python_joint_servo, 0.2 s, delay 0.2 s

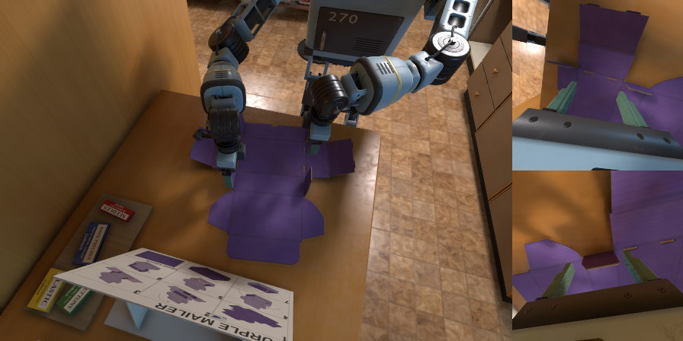R joints 89 25 -57 53 60 -91 -79, 643 -287 819, -1 1 -100, -99 -16 0, 89. L joints 107 -6 -88 54 95 -92 -23, 519 -66 894, -23 -4 -97, 96 13 -23, 74. Torso joints 424. Base. Camera 1112 -96 1544, -55 -13 -82, -25 97 1
right.servo_j([1.553, 0.441, -1.003, 0.919, 1.042, -1.594, -1.378])
right.gripper.move(0.089)
left.servo_j([1.870, -0.098, -1.544, 0.938, 1.655, -1.611, -0.404])
left.gripper.move(0.074)
torso.move(0.424)
base.move(0.000, 0.000, 0.000)

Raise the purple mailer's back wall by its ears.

right.servo_j([1.542, 0.434, -1.005, 0.904, 1.035, -1.574, -1.384])
right.gripper.move(0.056)
left.servo_j([1.870, -0.098, -1.544, 0.940, 1.655, -1.611, -0.401])
